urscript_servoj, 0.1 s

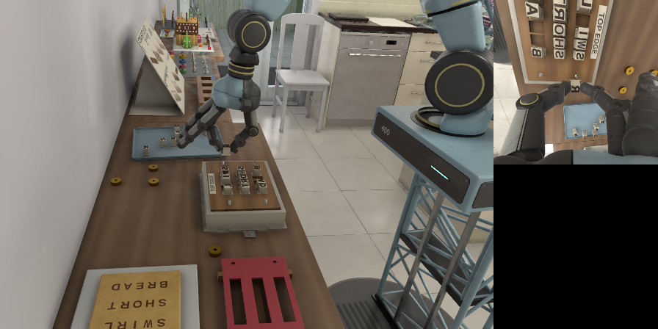R joints 43 24 28 131 -24 23 6, 545 -157 108, 13 -1 -99, 99 -4 13, 14, tips 0 -20 176, 30 114 166, 0 17 177, -30 106 171. Torso joints 531. Base. Camera 728 715 545, -23 -84 -48, -97 23 7
servoj([0.7584, 0.4138, 0.4888, 2.2833, -0.4231, 0.3943, 0.1110])
rq_move(231)
set_thumb([0.000, -0.020, 0.176])
set_index([0.030, 0.114, 0.166])
set_middle([0.000, 0.017, 0.177])
set_ring([-0.030, 0.106, 0.171])
set_torso([0.531])
set_base([0.000, 0.000, 0.0000])

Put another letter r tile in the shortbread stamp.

servoj([0.6985, 0.3462, 0.4992, 2.4051, -0.4393, 0.3397, 0.2535])
rq_move(254)
set_thumb([0.000, -0.017, 0.175])
set_middle([0.000, 0.012, 0.176])
set_ring([-0.030, 0.105, 0.171])
